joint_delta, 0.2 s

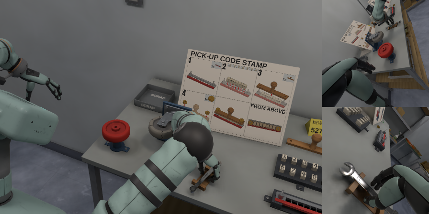R joints 139 59 -143 90 137 -99 173, 565 -365 872, 0 0 -100, -27 -96 0, 24, tips 13 21 105, 18 58 105, 3 58 105. L joints -13 130 54 107 152 -66 9, 479 201 1056, -1 0 -100, -64 76 0, 81, tips 13 10 103, 18 -89 104, 3 -90 105. Torso joints 123. Base. Camera -156 -493 1682, 74 31 -60, 41 -91 3

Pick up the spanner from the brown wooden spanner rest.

R500500500500500500500494t500505500i500498500m500497500 Lt500500500i500500500 B500500500
